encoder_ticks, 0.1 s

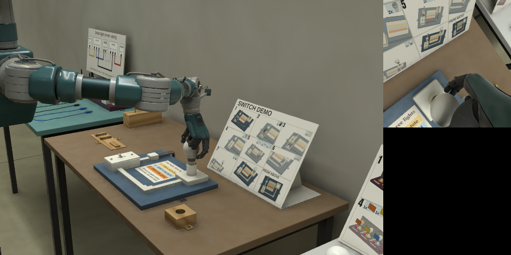R joints 83 33 -94 76 78 -85 117, 614 -129 127, -15 45 -88, 26 -84 -47, 69, tips 15 5 124, 24 89 125, 7 89 125, -10 40 66, -22 40 59. Torso joints 777. Base. Camera -190 -1410 688, 51 81 -31, 85 -53 -1
2994,2420,975,2908,2940,1078,3375,69,15,5,124,24,89,125,7,89,125,-10,40,66,-22,40,59,777,0,0,2048

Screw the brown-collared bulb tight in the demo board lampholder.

2992,2423,978,2896,2930,1126,3076,69,15,5,124,24,89,125,7,89,125,-10,40,66,-21,39,60,778,0,0,2048
